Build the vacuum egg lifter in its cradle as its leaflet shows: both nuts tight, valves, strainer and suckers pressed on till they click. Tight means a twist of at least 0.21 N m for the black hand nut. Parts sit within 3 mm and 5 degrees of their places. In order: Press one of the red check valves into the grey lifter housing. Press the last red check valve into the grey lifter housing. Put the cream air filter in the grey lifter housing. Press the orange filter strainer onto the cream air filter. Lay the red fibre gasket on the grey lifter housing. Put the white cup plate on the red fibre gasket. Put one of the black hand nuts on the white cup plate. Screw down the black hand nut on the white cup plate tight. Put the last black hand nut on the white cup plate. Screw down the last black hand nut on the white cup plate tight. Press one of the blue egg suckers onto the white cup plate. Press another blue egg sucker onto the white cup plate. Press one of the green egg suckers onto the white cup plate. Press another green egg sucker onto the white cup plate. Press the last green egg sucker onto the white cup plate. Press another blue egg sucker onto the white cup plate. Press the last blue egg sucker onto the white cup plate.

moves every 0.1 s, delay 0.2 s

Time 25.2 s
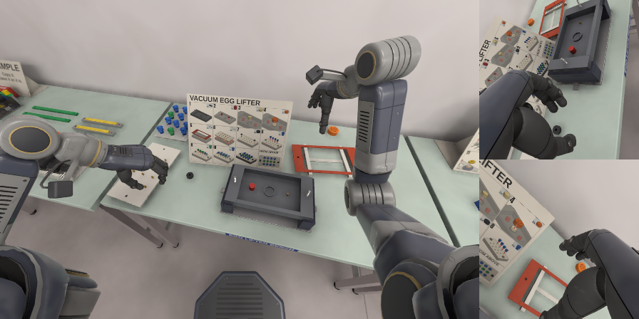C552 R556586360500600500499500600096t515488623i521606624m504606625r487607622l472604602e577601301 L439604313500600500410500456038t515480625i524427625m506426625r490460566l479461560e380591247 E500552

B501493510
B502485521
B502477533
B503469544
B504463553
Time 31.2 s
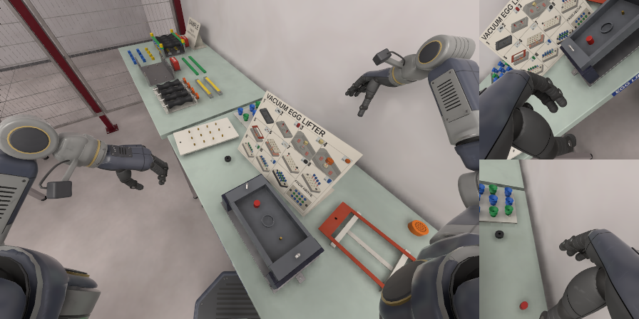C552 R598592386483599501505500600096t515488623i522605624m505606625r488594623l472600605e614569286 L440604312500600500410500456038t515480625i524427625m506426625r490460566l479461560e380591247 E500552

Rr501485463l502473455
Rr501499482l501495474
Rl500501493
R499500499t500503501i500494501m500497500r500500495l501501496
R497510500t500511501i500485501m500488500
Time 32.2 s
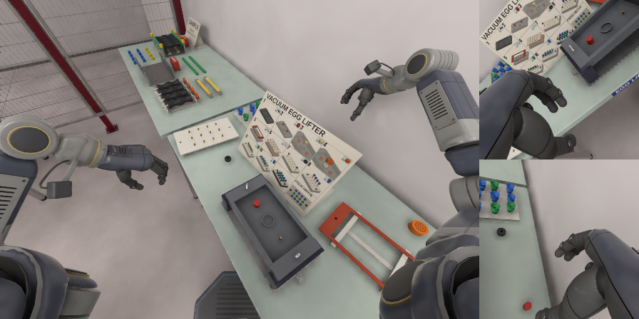C552 R596601387483599501505500600076t515501624i524589626m506593625r490540566l479539560e613574286 L440604312500600500410500456038t515480625i524427625m506426625r490460566l479461560e381591247 E500552

R508550500t500510500i500495500m500494500e493522496
R507550500t500503500i500497500m500495500e491522498
R506550501t500502500m500496500e489520500
R506550501t500502500i500497500m500498500e488518502
R504544500t500501500i500499500m500499500
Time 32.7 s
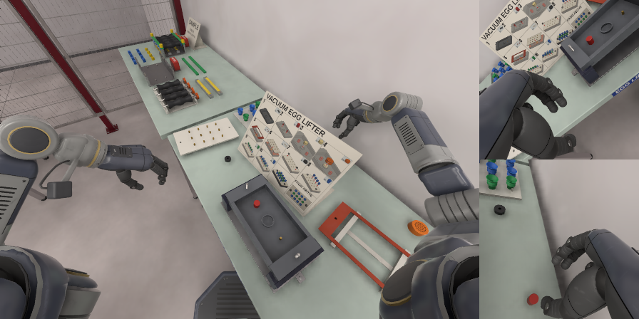C552 R600629387483599500505500600046t515517624i524576626m506578625r490540566l479539560e609587283 L440604312500600500410500456038t515480625i524427625m506426625r490460566l479461560e380591247 E500552

R502537500t500501500
R501521500
R500507499
hold
hold
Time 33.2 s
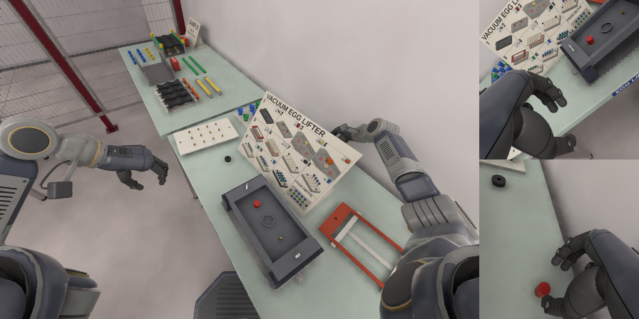C552 R602651388483599500505501600042t515518624i524575626m506576625r490540566l479539560e604595284 L440604312500600500410500456038t515480625i524427625m506426625r490460566l479461560e380591246 E500552

hold
hold
R500510498
R500520497
R499525497
R500523499t500504500i500495500m500496500
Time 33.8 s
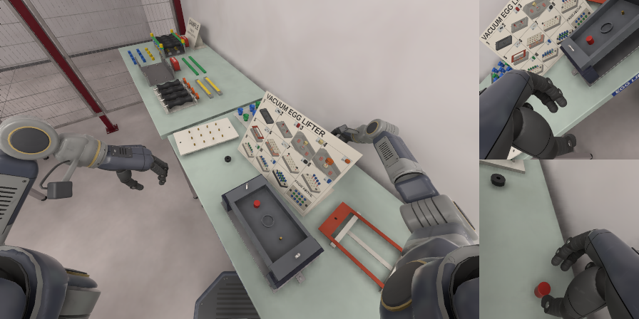C552 R602653388483599501505500600042t515518624i524575626m506576625r490540566l479539560e603596284 L440604312500600500410500456038t515480625i524427625m506426625r490460566l479461560e381591246 E500552

R500516499t500512500i500487500m500488500
R500506499t500512500i500487500m500488500
Rt500512500i500493500m500487500
Rt500504500i500494500m500494500
Rt500500499i500497499m500500499
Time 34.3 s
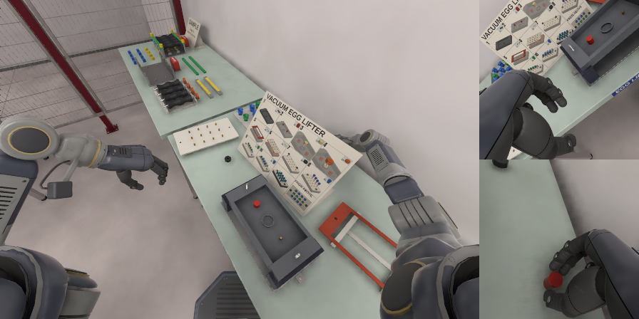C552 R602663388483599500505500600022t515528625i524564626m506566626r490540566l479539560e600599285 L440604312500600500410500456038t515480625i524427625m506426625r490460566l479461560e381591246 E500552

Rt500507497i499494498m500498498r500500499l500500499
R500497499t501516495i498492497m500495497r500500497l501500497
R499483499500498500500t502514496i498494498
R498467499500496500500i499493498m500494498r500500497l501500497e511488499
R498455499500493500500i499492498r500500497e514482500
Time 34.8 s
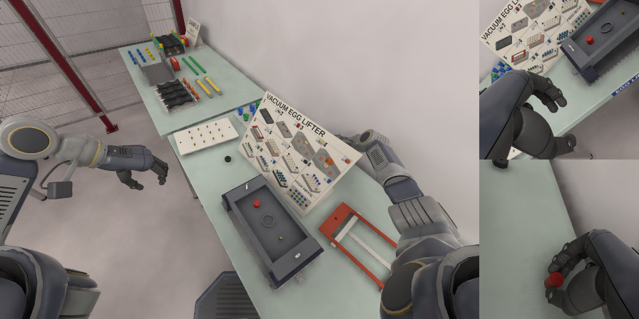C552 R602662388483599501505500600015t514531624i524560626m506561625r490540565l479539559e600599285 L440604312500600500410500456038t515480625i524427625m506426625r490460566l479461560e381591246 E500552

R497449498500491501500r500500497l500500498e512480502
R495446496500489501500t502514496i498491497m500493497r500500497l500500498e511480502
R492447494500489500500t502516495i498490497r500500497l500501498e510480502
R491448491500489500500t503518494i498489496m499492496l500501498e510480501
R490448489500489500500r500501498l500501498
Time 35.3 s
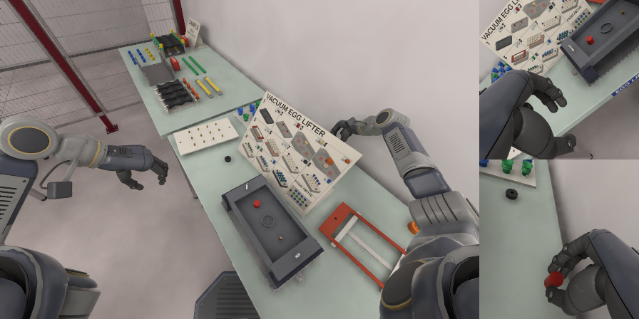C552 R600639387483598499491500600014t515531624i524560626m506561625r490540560l479539555e606590285 L440604312500600500410500456038t515480625i524427625m506426625r490460566l479461560e380591246 E500552

R488449486500489501500l500501498
R486451483499490501500m500493497r500501498
R483454479499490500500e509482498
R480456476500489500500e509483496
R478460472500489500500t503518494r499502499l500501499e508487494
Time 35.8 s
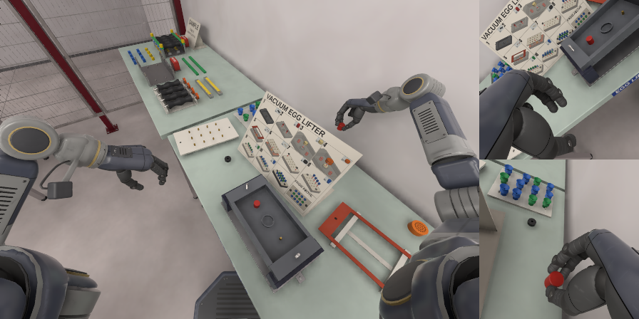C552 R594611381483599495471500596013t515531624i525560626m506560624r490541557l478541552e612581284 L440604312500600500410500456038t515480625i524427625m506426625r490460566l479461560e380591246 E500552

R475464469500489501500e507491493
R472472465499489501500e506496491
R470479462499490500500e506499489
R467489460499490501500e505506487
R466498459500489501500e503512487
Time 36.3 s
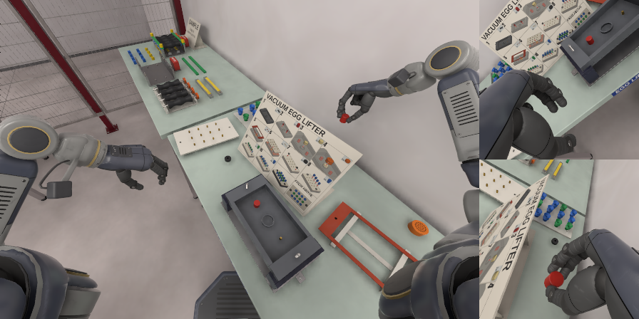C552 R582591365485599492452500588014t515531624i525560626m506560624r490543556l478542551e617575279 L440604312500600500410500456038t515480625i524427625m506426625r490460566l479461560e380591247 E500552

R467507459500489501500e501516486
R468514460499489501500e500519485
R468520461499489501500
R470524463500490500500
R472527464500490500500
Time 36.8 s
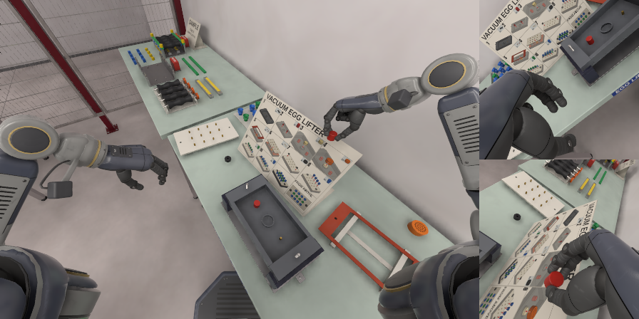C552 R565592344487599489436500577013t515531624i525560626m506560624r490543556l478542551e619581271 L440604312500600500410500456038t515480625i524427625m506426625r490460566l479461560e381591247 E500552

R473530465499489501500
R475532466499489501500t503515495i497490496m500494498e492524482
R476533466500489500500t503513496i497491496m500495498e491523480
R477534466500489500500t503515495i498490496m500494498e489524478
R478534466500489500500t503517494i498489496
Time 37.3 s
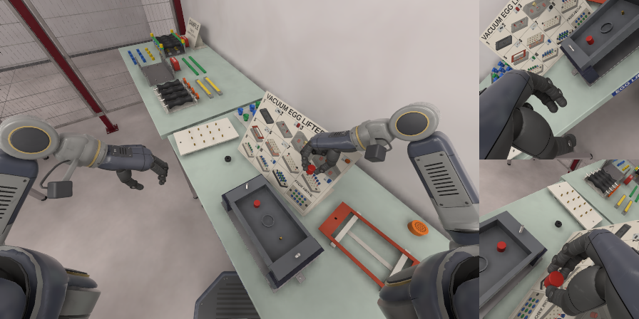C552 R550607324489598486422500562014t515531624i524560626m506560624r490543556l478542551e615595262 L440604312500600500410500456038t515480625i524427625m506426625r490460566l479461560e381591247 E500552

R480535466500490500500t502518494m500493497
R482535465500490500500
R483534463500491500500i498488496e486517467
R484533463500492500500e488511465
R486529465e494502465
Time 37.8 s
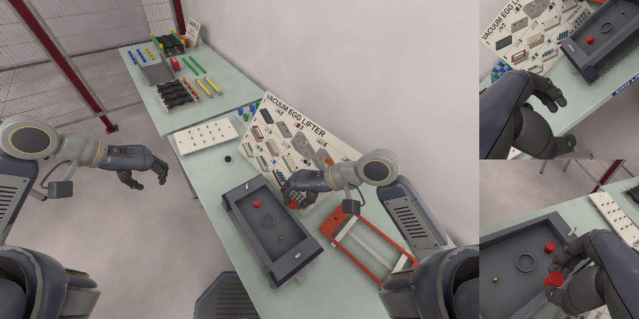C552 R538629304492599485410500544014t516532624i524560625m506560624r490543556l478542551e606610243 L440604312500600500410500456038t515480625i524427625m506426625r490460566l479461560e381591247 E500552

R488524469500498500500e505490470
R494514480e508488483
R499505492
Rt502515496i497490497m500495498
Rt501512497i497491497m500496498
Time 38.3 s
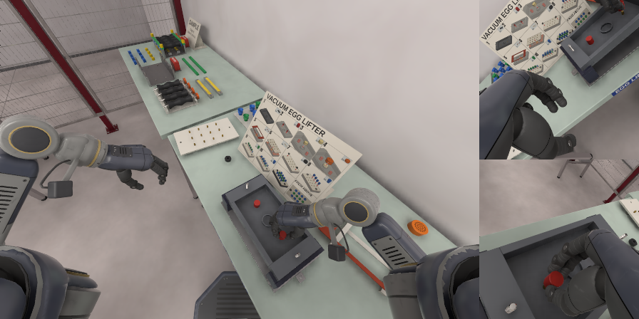C552 R532641290494599484408500539013t516532624i525560625m506560624r490543556l478542551e606608231 L440604312500600500410500456038t515480625i524427625m506426625r490460566l479461560e381591247 E500552

hold
hold
R500501499m500496499e503497501
R501503500e506494502
R501506499e508493502
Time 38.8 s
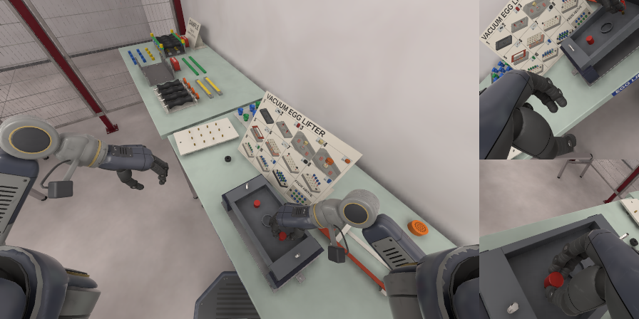C552 R532641289493599484408500539014t515531624i523560626m506560624r490543556l478542551e607608231 L440604312500600500410500456038t515480625i524427625m506426625r490460566l479461560e381591247 E500552

R500507499e507493502
R500507499e507493502
R500507499e506493502
R501508499e506493502
R501508499t502515495m500495498e506493503
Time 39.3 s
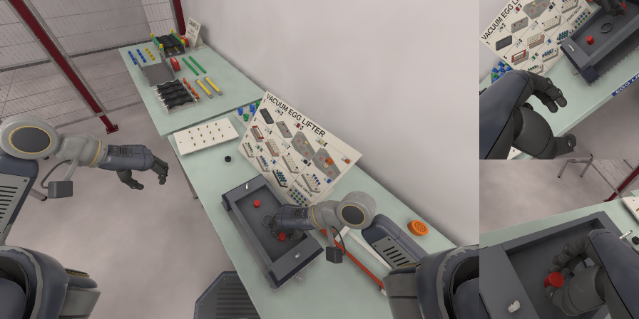C552 R532644290493599484408500539014t515531624i523560626m506560625r490543556l478542551e610605232 L440604312500600500410500456038t515480625i524427625m506426625r490460566l479461560e381591247 E500552

R501509499t502517495i499490497m500494498e506494503
R501509499t502519494i498489496m500494497e506494503
R501507499i498489496e503496502
hold
hold
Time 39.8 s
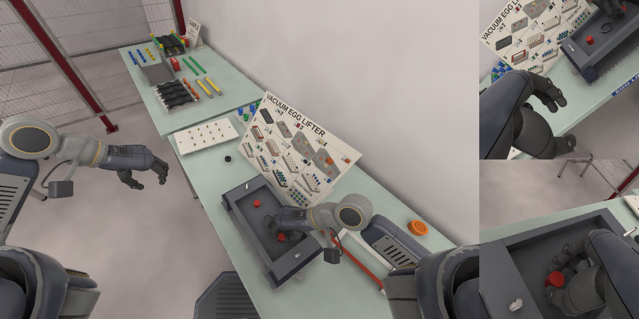C552 R532647290493599484408500539014t515531624i524559625m506559624r490543556l478542551e613601234 L440604313500600500410500456038t515480625i524427625m506426625r490460566l479461560e381591247 E500552

hold
R501501499e503497502
R501498498e506493504
R500498499e504495503
Re501498501
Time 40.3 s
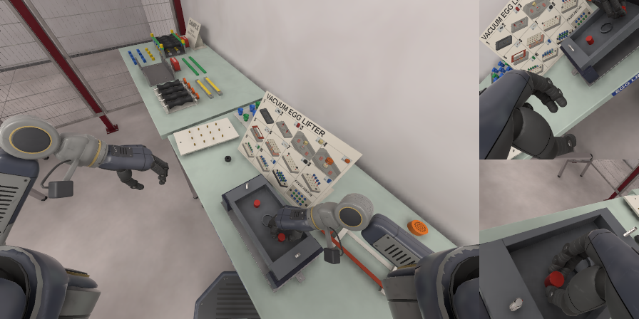C552 R532646290493599484408500539014t515531624i524560625m506560624r490543556l478542551e614600235 L440604313500600500410500456038t515480625i524427625m506426625r490460566l479461560e381591247 E500552

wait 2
Rt501514496i498491497m500495498
Rt500505499i499497499m500498499
Rt500499500i500501500m500501500
Rt500498500i500502500m500502500
Rt500497500i500503500m500503500
Rt500496500i500504500m500504500
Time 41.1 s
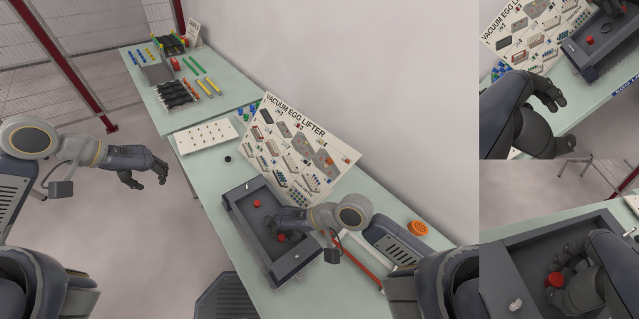C552 R532646290493599484408500539018t515529624i524562626m506562625r490543556l478542551e615599236 L440605312500600500410500456038t515480625i524427625m506426625r490460566l479461560e381591247 E500552

Rt500491500i500511500m500510500r500498504l500498503
R501500499t500493500r500499504l501497505
Rm500507501r500498507l500499503
Rl501499505
Rr500500504
Rr500500502l501499504
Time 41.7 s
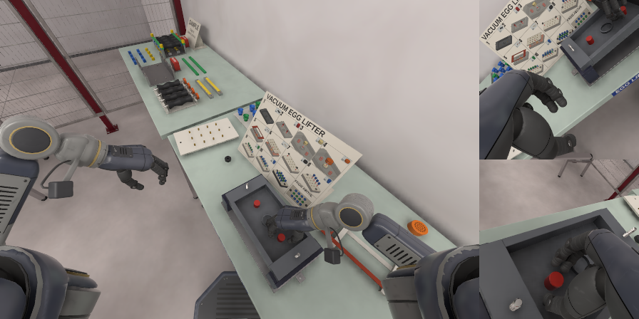C552 R532646290493599484408500539038t515521624i524573626m506573625r490541562l478540555e615598236 L440605312500600500410500456038t515480625i524427625m506426625r490460566l479461560e381591247 E500552

R501498499r500500502
R504487499
R510475500t500496500i500504500m500504500r500500501
R525471503t500493500i500507500m500507500
R540473506
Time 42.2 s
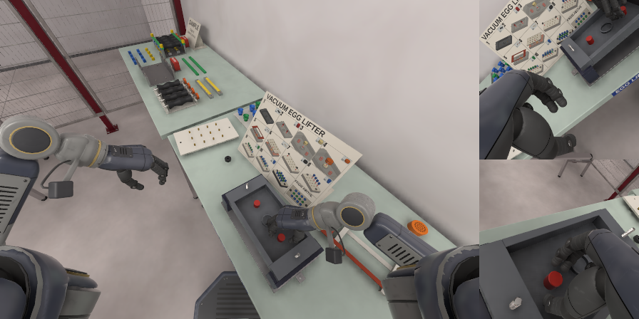C552 R533644290494599484408500539039t515520624i524573626m506574626r490540565l479539559e616598235 L440605312500600500410500456038t515480625i524427625m506426625r490460566l479461560e381591247 E500552

R548477509
R551480511
R552484514
R552488516
R552492518
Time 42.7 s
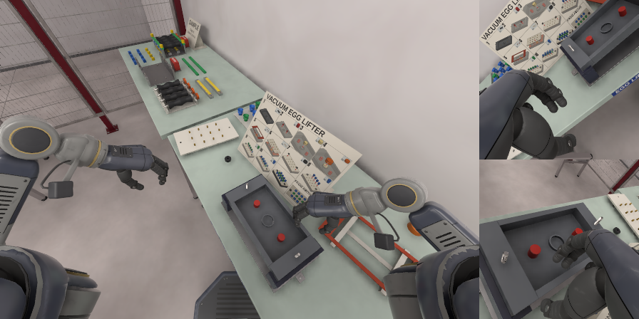C552 R553630294493599484408500539052t515513624i524580626m506580626r490540566l479539560e620588228 L440605312500600500410500456038t515480625i524427625m506426625r490460566l479461560e381591247 E500552

R552495521500502499500e506491508
R551498522501507499500e505491507
R549501524501512498500e504493505
R547504526502515497500e503496507
R546506528502516497500e503498511
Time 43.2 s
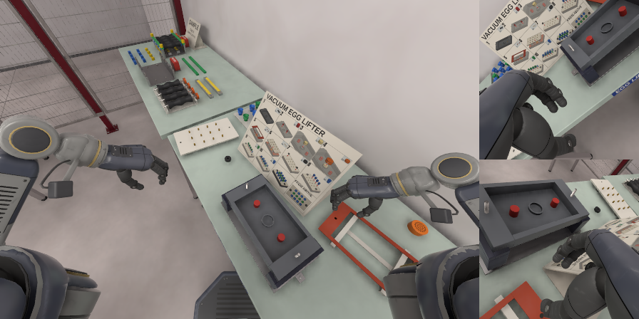C552 R582626305493599485410500543052t515513624i524580626m506580626r490540566l479539560e622583229 L440604312500600500410500456038t515480625i524427625m506426625r490460566l479461560e380591247 E500552

R544509531502516497500e503499514
R542512534503516496500
R538515536503516496500
R533516538503516497500
R528517542503517497500e500503529
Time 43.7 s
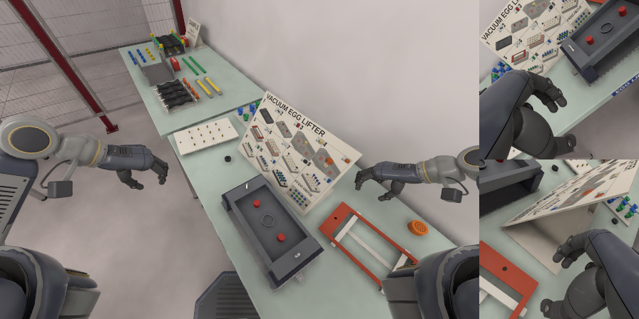C552 R606630322494599491426502567052t515513624i524580626m506580626r490540566l479539560e623582236 L440604312500600500410500456038t515480625i524427625m506426625r490460566l479461560e380591247 E500552

R523520545502517497500e499502532
R515521547502516497500e497503535
R507521549503516496500
R498520550503516496500
R490519549503515497500
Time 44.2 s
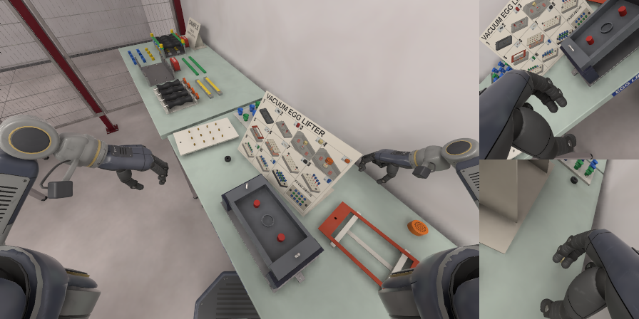C552 R621640346496600495450502586052t515513624i524580626m506580626r490540566l479539560e622584252 L440604312500600500410500456038t515480625i524427625m506426625r490460566l479461560e380591247 E500552

R484515544503511498500e489502536
R481512537502506498500
R487506521
R494502506
hold
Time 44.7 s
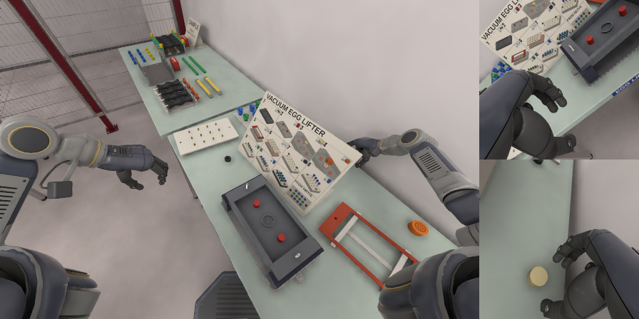C552 R616650371499600499470500595052t515513624i524580626m506580626r490540566l479539560e617585271 L440604312500600500410500456038t515480625i524427625m506426625r490460566l479461560e380591247 E500552

hold
R499511498
R498522499
R498526499
R498524499t500505500i500496500m500495500
